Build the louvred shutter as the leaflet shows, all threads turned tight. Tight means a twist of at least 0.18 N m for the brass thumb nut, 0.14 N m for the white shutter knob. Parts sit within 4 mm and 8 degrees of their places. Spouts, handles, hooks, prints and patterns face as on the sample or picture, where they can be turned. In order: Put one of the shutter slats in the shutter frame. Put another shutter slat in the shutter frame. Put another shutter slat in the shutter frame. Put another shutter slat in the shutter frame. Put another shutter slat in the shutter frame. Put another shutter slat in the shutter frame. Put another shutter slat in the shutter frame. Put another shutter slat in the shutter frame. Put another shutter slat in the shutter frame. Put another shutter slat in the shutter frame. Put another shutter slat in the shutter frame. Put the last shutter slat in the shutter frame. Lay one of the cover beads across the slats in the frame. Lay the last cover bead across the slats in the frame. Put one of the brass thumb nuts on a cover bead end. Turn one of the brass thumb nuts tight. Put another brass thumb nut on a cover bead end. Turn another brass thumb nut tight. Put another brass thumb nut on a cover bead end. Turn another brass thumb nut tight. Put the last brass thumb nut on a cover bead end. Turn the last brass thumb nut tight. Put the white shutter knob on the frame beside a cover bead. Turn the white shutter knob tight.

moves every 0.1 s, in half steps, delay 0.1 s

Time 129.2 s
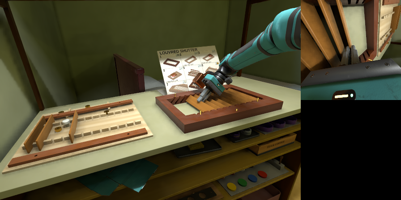C521 R555580428433571479432429479005

R500498500500500500510
R500498500500500500505
hold
hold
R501496498
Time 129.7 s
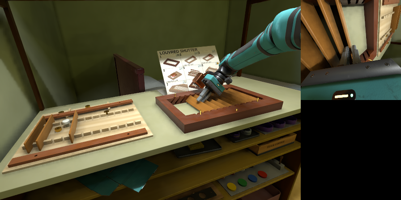C521 R555580429433571479432429479010

R509488499
R516478503
R520462504
R516446503
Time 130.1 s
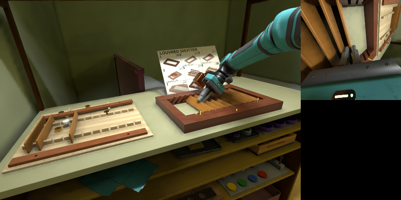C521 R556579429433571479432429479010

R495428496501500498500
R470418488501500496510
R433430479502500492500
R406452472504500489500
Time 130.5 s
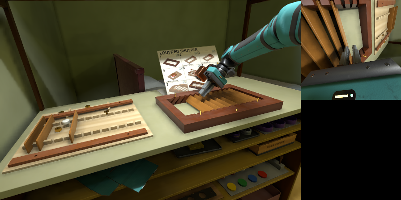C521 R556570429433571479432430479020

R382476467505500485500
R373490464505500483500
R367494462506500481500
R365496462506500481500
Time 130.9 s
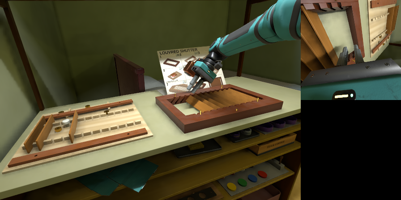C521 R540564425439577480427436477020

R365496462508500480500
R365496462508500480500
R366496460508500480500
R365498462508500482500
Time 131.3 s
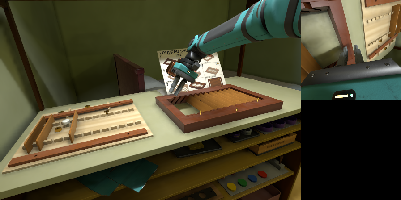C521 R518564419448584483420445475020

R365498462508500482500
R367498462506500481500
R367496462506500481500
R367496462506500481500
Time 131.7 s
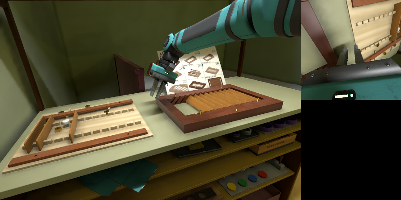C521 R497564413458590487415456473020

R365496461506498481500
R365496461506498481500
R367494463508500482500
R367496463508500482500
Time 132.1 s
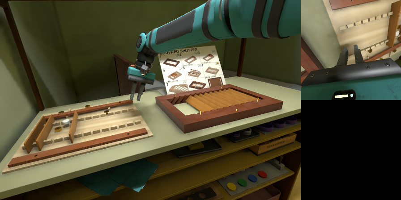C521 R475564407469594489410467471020

R368494461508500482500
R368494461506500481500
R368496461506500481500
R368496461507500479500
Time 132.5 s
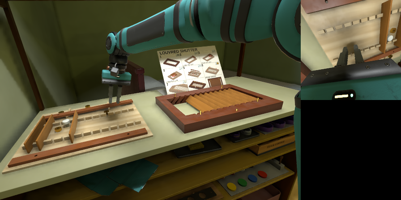C521 R454563402479598494407478470020

R368496461507500479500
R369496462506500481500
R376500466506500483500
R389504468505500485500
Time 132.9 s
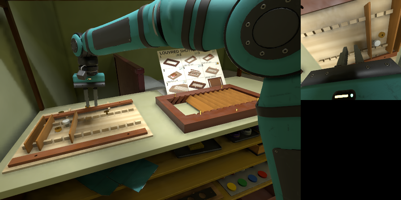C521 R433563396491600497405491469020

R412518473504500487500
R437528479503500490500
R466532489
R485528493
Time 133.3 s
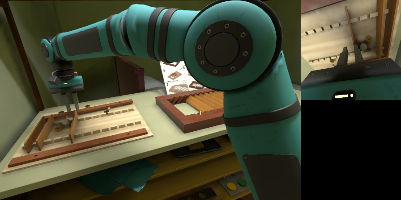C521 R417566391499600500405499469020

R497516497
hold
hold
R503498499
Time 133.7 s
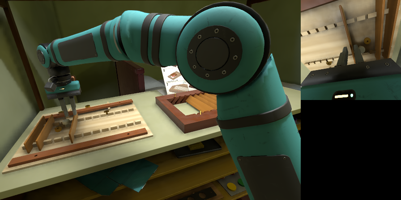C521 R414570391500600500405500469020

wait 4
R505496497
hold
hold
hold
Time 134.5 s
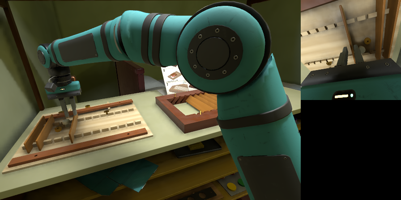C521 R415570391500600500405500469020

R503496499
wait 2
R503506499
R503518499
R503530499
R501536498
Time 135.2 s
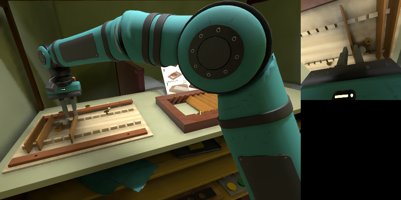C521 R415571391500600500405500469020

R501532498
R501526498
R501516498
R503506499
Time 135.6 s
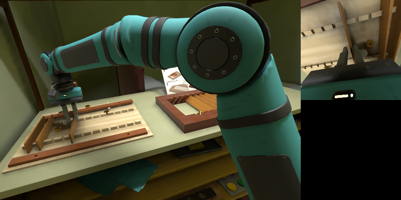C521 R415576391500600500405500469020

hold
hold
R503496499500500500480
hold
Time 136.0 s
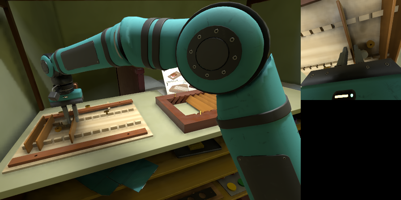C521 R415578391500600500405500469020

hold
hold
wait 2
R501490498
R501478498
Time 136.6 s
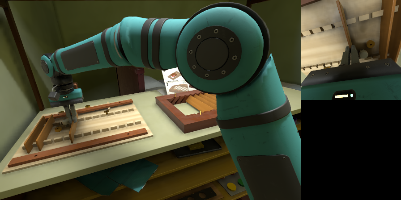C521 R415578391500600500405500469005

R501454498
R503428499
R507412498
R515410501499500502500
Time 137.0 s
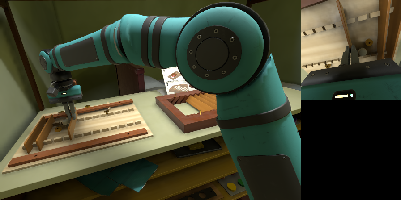C521 R415572391500600500405500469005

R536424506498500506500
R566446515497500510500
R600468522496500513500
R623486528494500517500
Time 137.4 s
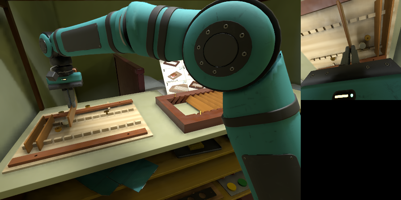C521 R419560392498600499405498469005

R635494532496500520500
R639500533495500522500
R641502534496500520500
R641502532494500519500
